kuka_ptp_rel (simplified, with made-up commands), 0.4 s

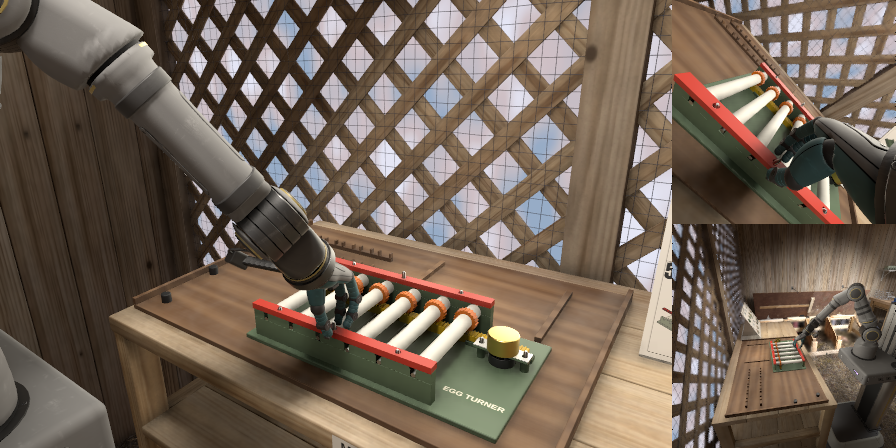R joints 24 21 -11 122 86 25 -111, 453 -180 940, 5 0 -100, 100 0 5, 18, tips 12 24 105, 18 55 105, 3 55 105. Torso joints 597. Base. Camera -17 -562 1300, 74 58 -34, 61 -79 -4

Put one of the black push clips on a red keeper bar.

PTP_REL {A1 -9.85, A2 -11.53, A3 3.66, A4 9.40, A5 -4.20, A6 -12.29, A7 16.42}
GRIP(30.4)
SET_thumb({thumb_x 0.9, thumb_y -4.7, thumb_z 0.0})
SET_index({index_x 0.0, index_y 5.6, index_z -0.1})
SET_middle({middle_x 0.0, middle_y 5.6, middle_z -0.1})
